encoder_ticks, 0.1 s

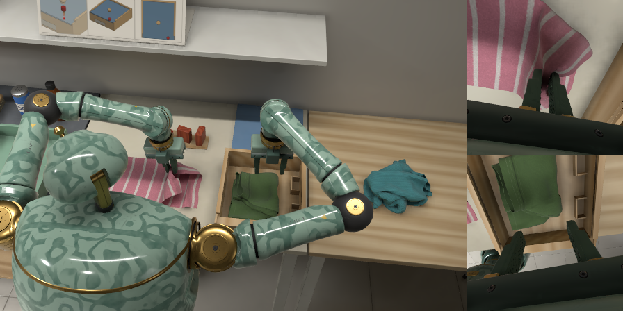R joints 135 75 -100 121 152 -128 88, 419 -347 192, 0 0 -100, 9 -100 0, 59. L joints 121 7 -106 96 129 -80 107, 470 -51 86, 1 -12 -99, 0 -99 12, 11. Torso joints 203. Base. Camera -398 -320 1213, 64 6 -77, 11 -99 2
3585,2897,908,3425,3780,596,3047,59,3425,2124,840,3136,3511,1135,3268,11,203,0,0,2048

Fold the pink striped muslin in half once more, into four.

3584,2897,908,3426,3780,596,3047,59,3425,2124,840,3135,3511,1135,3268,6,203,0,0,2048
